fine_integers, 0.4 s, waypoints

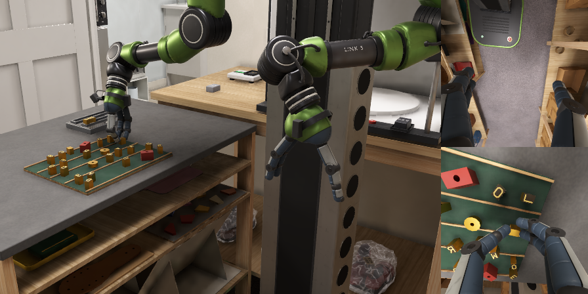R 147 -513 41, -6 -3 -100, -90 -44 7, 11, tips 0 -15 145, 12 11 145, -12 15 147. L 224 189 139, 0 0 -100, 0 100 0, 126, tips 0 75 145, 12 -74 147, -12 -74 147. Base. Camera 955 643 533, -69 -63 -36, -68 74 0
14678,-51276,4103,26164,-16308,-514,1067,0,-1489,14498,1151,1117,14546,-1151,1457,14663,22364,18922,13859,69,31405,-31,12610,0,7517,14543,1152,-7409,14653,-1152,-7409,14653,0,0,0

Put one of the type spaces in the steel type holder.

13908,-53697,8695,24911,-18568,-268,0,0,-1175,14452,1152,1148,14545,-1151,1033,14505,22362,18940,13855,69,31404,-41,12610,0,7520,14542,1151,-7410,14652,-1152,-7410,14652,2,6,0
